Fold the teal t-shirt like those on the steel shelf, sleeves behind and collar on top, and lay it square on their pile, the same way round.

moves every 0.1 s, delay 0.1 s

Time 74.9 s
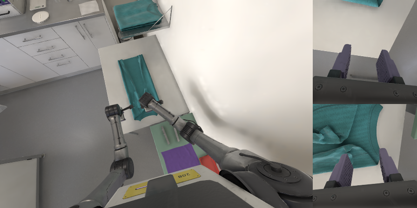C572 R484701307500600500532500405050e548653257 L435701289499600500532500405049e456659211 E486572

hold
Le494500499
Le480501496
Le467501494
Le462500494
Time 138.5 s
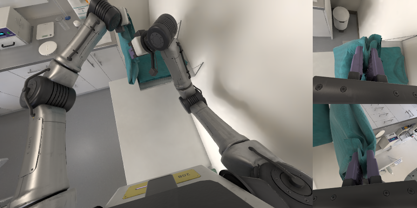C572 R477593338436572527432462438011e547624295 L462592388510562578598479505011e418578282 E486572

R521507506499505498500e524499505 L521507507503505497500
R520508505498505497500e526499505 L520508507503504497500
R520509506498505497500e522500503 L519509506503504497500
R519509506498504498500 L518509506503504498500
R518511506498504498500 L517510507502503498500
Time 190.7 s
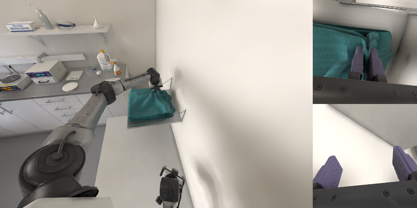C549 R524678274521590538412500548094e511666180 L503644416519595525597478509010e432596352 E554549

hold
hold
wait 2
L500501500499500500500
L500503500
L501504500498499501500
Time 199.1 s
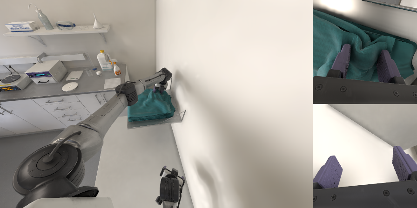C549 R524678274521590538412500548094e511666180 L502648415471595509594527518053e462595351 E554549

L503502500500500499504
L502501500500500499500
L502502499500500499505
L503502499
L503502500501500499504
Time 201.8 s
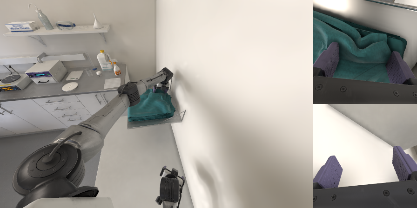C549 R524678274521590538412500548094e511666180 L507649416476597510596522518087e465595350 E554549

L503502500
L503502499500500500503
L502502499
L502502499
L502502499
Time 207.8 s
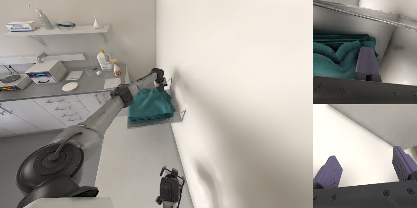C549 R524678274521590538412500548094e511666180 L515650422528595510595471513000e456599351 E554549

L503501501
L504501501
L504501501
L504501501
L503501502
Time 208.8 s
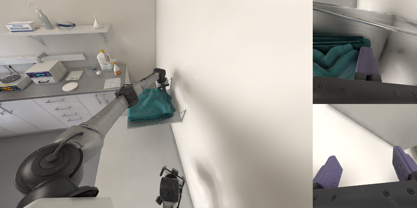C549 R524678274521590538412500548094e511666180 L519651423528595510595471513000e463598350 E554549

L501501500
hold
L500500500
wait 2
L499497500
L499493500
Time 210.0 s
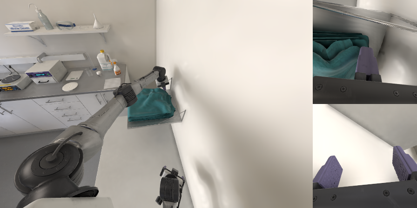C549 R524678274521590538412500548094e511666180 L517646423527596510595472513000e459597351 E554549

L492495498499500502500
L492498498
L494502498499500501500
L495506498
L496508499500500501500
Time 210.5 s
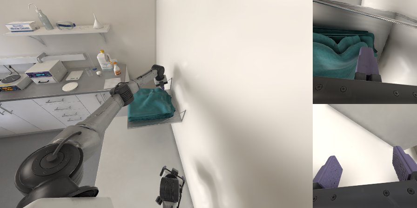C549 R524678274521590538412500548094e511666180 L514645422525597508596474513000e455597351 E554549

hold
hold
L500500500
hold
hold
L500502500
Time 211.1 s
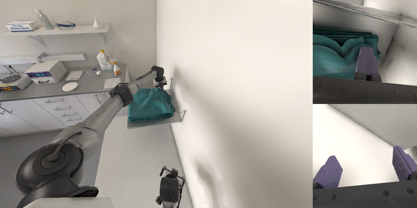C549 R524678274521590538412500548094e511666180 L513647421524597508596475513000e454598351 E554549

L500504500
L500505500
L500504500
L500504500
L500504500
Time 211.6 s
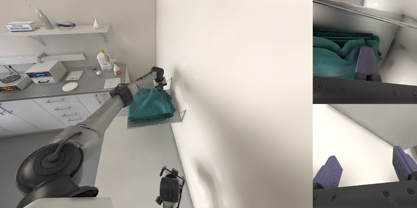C549 R524678274521590538412500548094e511666180 L513649422524597508596475513000e455599351 E554549

L500504500
L500503500
L500503500
L500503499
L501504499
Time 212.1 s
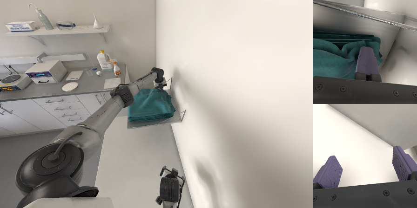C549 R524678274521590538412500548094e511666180 L513650422524597508596475513000e455599351 E554549

L500504500
L500500499
L500500499
hold
hold
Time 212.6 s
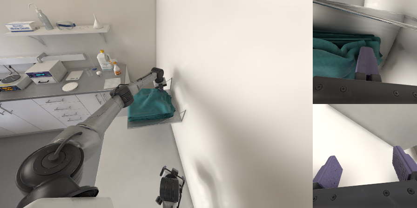C549 R524678274521590538412500548094e511666180 L513650422524597508596475513000e455599351 E554549

hold
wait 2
L501502500
L501503500
hold
L500503499
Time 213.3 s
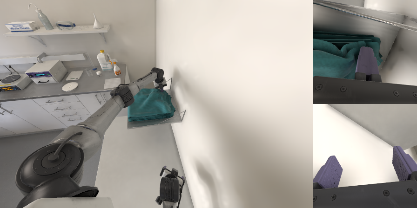C549 R524678274521590538412500548094e511666180 L513650422524597508596475513000e456599351 E554549

hold
L502502500
L503503500
L504503500
L504502500
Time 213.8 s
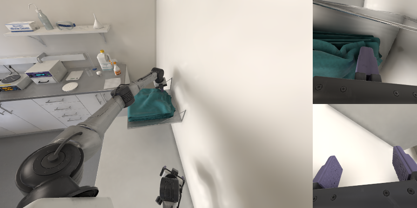C549 R524678274521590538412500548094e511666180 L513650422524597508596475513000e457599351 E554549

L504503500
L505503501
L505502501
L505502500
L504503500
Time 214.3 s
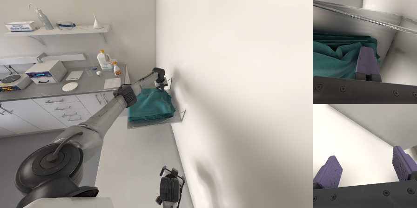C549 R524678274521590538412500548094e511666180 L515651422524597508596475513000e460598350 E554549

L504503501
L505502500
L505502500
L504502500
L504502500
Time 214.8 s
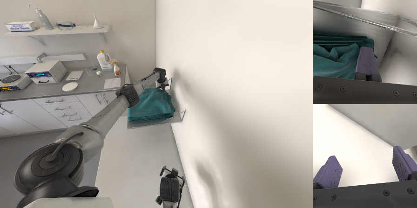C549 R524678274521590538412500548094e511666180 L517651423524597508596475513000e464597349 E554549

L503502500
L502502500
hold
hold
L501496499
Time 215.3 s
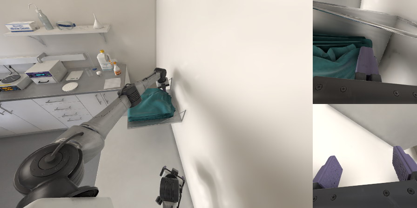C549 R524678274521590538412500548094e511666180 L518651423524597508596475513000e466597349 E554549

L500489498500500499500
L499485498
L498483497500500499500
L499484494
L498486492500500499500
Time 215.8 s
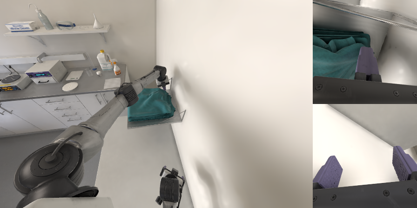C549 R524678274521590538412500548094e511666180 L518645422525596509596474513000e458596351 E554549

L498486488500500498500
L498487482
L498488476499501499500
L499489472498501498500
L500491471
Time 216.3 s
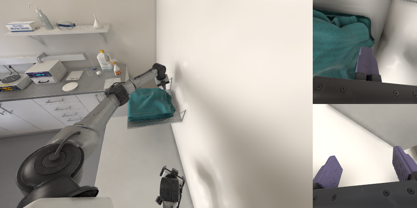C549 R524678274521590538412500548094e511666180 L517637412527596508595472513000e444598352 E554549

L501494470498500499500
L504498470498500499500
L506500471499500498500
L507502472499500498500
L507503472499500498500
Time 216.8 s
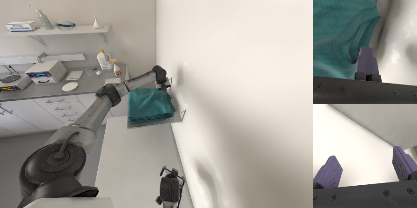C549 R524678274521590538412500548094e511666180 L519635397530595507594469514000e435600351 E554549

L508504473
L508504475499500499500e495501499
L507505479
L506506484499500499500
L505509487
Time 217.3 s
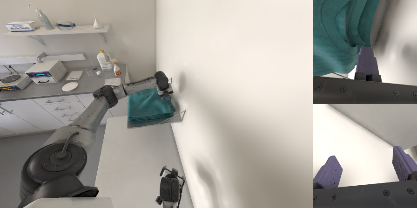C549 R524678274521590538412500548094e511666180 L522638384532595506594468514000e432602350 E554549

L505512489
L504514492
L503513494
L501508497
hold
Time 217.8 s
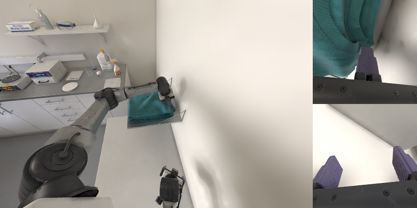C549 R524678274521590538412500548094e511666180 L525644379532595505593467514000e433604349 E554549

hold
hold
L500500500
hold
hold
L499500500
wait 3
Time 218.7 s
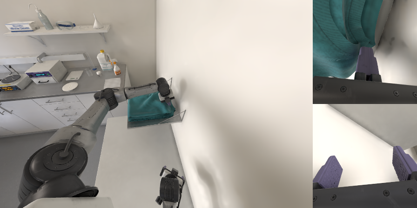C549 R524678274521590538412500548094e511666180 L524644379532595505593467514000e432604349 E554549

L501501500
L502503500
L503505500
L503505500
L502505500
L502505500
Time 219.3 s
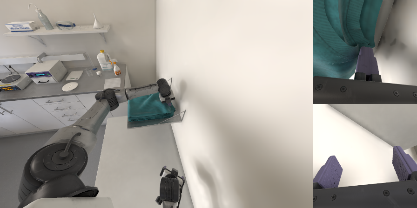C549 R524678274521590538412500548094e511666180 L525647379532595505593467514000e434605349 E554549

L502506500
L502506500
L501506500
L500505500
L500505500
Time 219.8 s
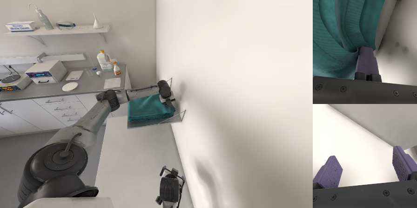C549 R524678274521590538412500548094e511666180 L526650379532595505593467514000e434607349 E554549

L500505500
L500505500
L499504500
L499503500
L500504500
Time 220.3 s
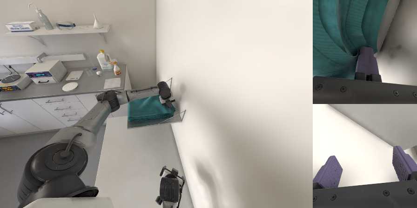C549 R524678274521590538412500548094e511666180 L526651379533594505593467514000e434607348 E554549

L500505500
L500500500
hold
hold
hold
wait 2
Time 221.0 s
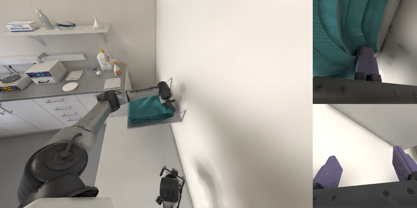C549 R524678274521590538412500548094e511666180 L526651379532594505593467514000e435608348 E554549

hold
L499502500
L499503499
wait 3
L501503499500501500500
L502503499
L503503498500500499500
L504503497
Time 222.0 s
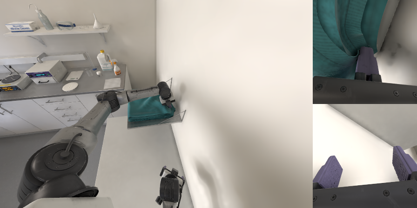C549 R524678274521590538412500548094e511666180 L527652379533594505593467514000e435608348 E554549

L505503497500500499500
L506503497
L506503497500500498500
L505503496
L505503496
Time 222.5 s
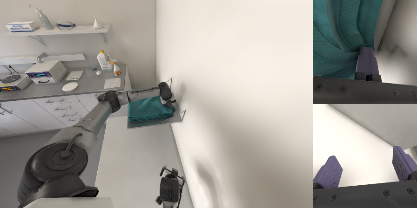C549 R524678274521590538412500548094e511666180 L529652378535594505593465514000e435608348 E554549

L506503496500500499500
L506503496500500498500
L505503496
L505503497
L505503496500500499500
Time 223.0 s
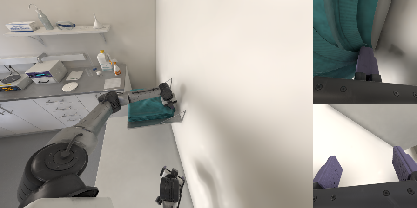C549 R524678274521590538412500548094e511666180 L531652377536593506592463514000e437609348 E554549

L504503497
hold
L502503498499501499500
hold
hold
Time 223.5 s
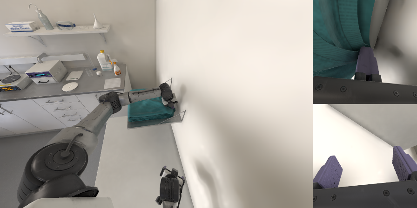C549 R524678274521590538412500548094e511666180 L531652377537593506592462513000e437609348 E554549

L500495498500500500500
L498486498500499501500
L496480500499499501500
L493478501499500502510
L489478502500500503500
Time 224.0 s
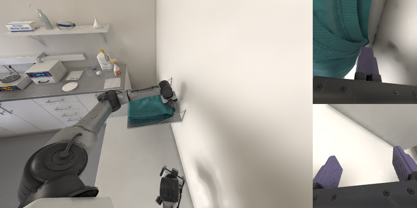C549 R524678274521590538412500548094e511666180 L529645377535593505592464514000e435606349 E554549

L486477503500500504524
L482478505499500505500
L479477506499500505535
L476478506499500505500
L474479507499500506534
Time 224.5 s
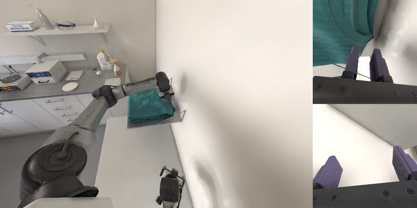C549 R524678274521590538412500548094e511666180 L519632379527596505595472515032e430599351 E554549

L472481508499500506500
L469482509499500506534
L466483509499500506500
L464483509499500506531
L461484509499500506500
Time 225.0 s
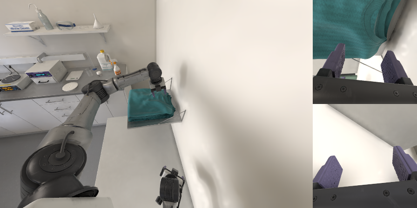C549 R524678274521590538412500548094e511666180 L502622384517599503597483515077e420591351 E554549

L460486507499500505517
L460490503499500504500
L463493499499500503500
L477496498499500502500
hold
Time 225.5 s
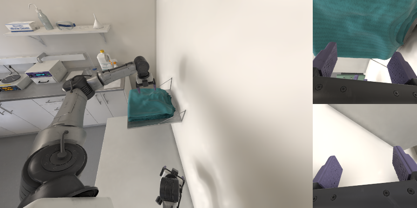C549 R524678274521590538412500548094e511666180 L483617385510599502598490515094e406583348 E554549

L500500500
hold
hold
hold
L484497499500500501500
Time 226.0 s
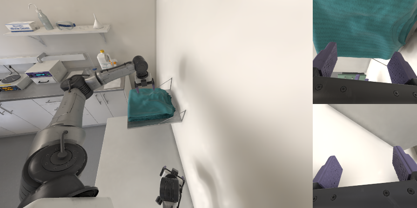C549 R524678274521590538412500548094e511666180 L483617385510599501598490515094e406583348 E554549

L466494498501501502500
L458493496501500502500
L460495495500500502500
L462496494500500502500
L462496494501500501500
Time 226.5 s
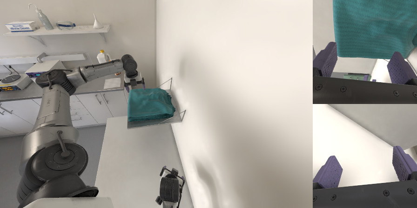C549 R524678274521590538412500548094e511666180 L463614383506600502599493515094e390569340 E554549

L463497494501500501500
L465498494501500501500e477474478
L467498494501500501500
L468498494
L470499494501500501500
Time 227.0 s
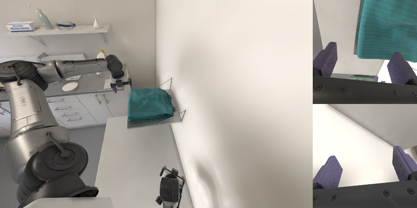C549 R524678274521590538412500548094e511666180 L445613379505600504599495515094e378554328 E554549

L473499495
L476499495
L479499496501500500500
L487500497
hold
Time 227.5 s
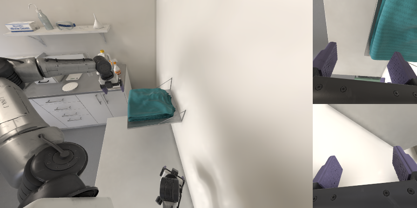C549 R524678274521590538412500548094e511666180 L433613377504600506599495514094e373547320 E554549

hold
hold
hold
hold
hold
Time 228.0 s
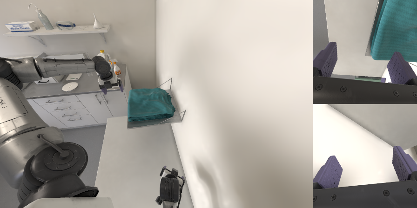C549 R524678274521590538412500548094e511666180 L433613377504600506599495514094e373547320 E554549

hold
hold
hold
hold
hold
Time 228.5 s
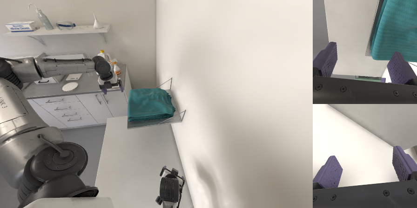C549 R524678274521590538412500548094e511666180 L433613377504600506599495514094e373547320 E554549

done
